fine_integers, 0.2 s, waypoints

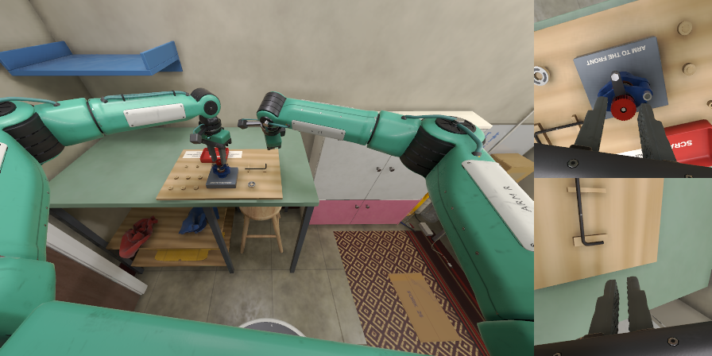R 719 61 148, 50 6 -87, 82 28 49, 10. L 643 248 120, 1 0 -100, 32 95 0, 32. Camera 138 11 535, 71 8 -70, 11 -99 0
71903,6101,14849,16139,21834,5000,998,64312,24830,11957,5011,30957,-34,3238

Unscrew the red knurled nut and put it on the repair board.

71916,6105,14830,16139,21834,4998,999,64321,24915,11936,1612,31326,-40,1938
